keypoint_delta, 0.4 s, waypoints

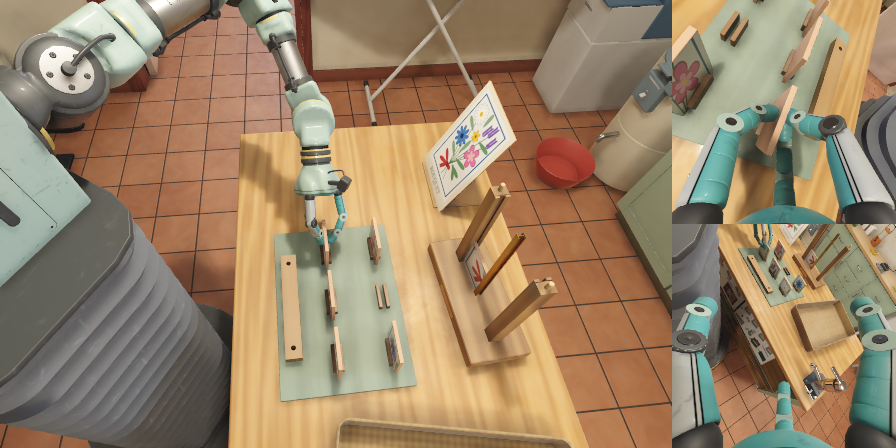R -319 429 -92, 59 55 59, 72 -2 -70, 142, tips 0 -82 147, 71 41 147, -71 41 147. L -18 727 427, 8 70 -71, -43 -62 -66, 2, tips 0 6 145, 12 -8 146, -6 -3 143. Base. Camera 802, 1 84 53, 100 -1 0

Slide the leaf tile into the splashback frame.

R500500500499500499499500499 L518458493501503502498497497t500488492i480512488m514507490 B500501499
